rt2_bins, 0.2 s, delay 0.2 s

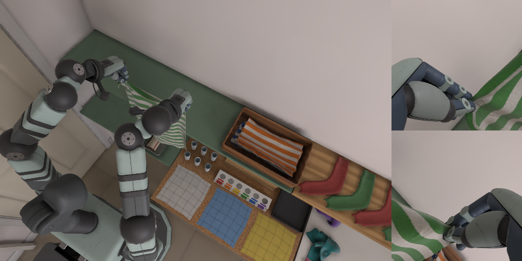R 492 -89 816, 25 2 -97, 97 6 25, 0, tips 11 37 105, 18 42 105, 4 42 107, -10 38 102. L 492 135 803, 24 -2 -97, -97 7 -24, 0, tips 15 -32 106, 18 -43 106, 4 -36 104, -11 -38 102. Base. Camera 179 -287 1431, 39 17 -91, 50 -86 6

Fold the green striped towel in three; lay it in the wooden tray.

0 128 128 128 128 128 128 255 128 128 128 128 128 128 128 128 128 128 128 128 128 128 128 128 128 128 255 128 128 128 128 128 128 128 128 128 128 128 128 128 128 128
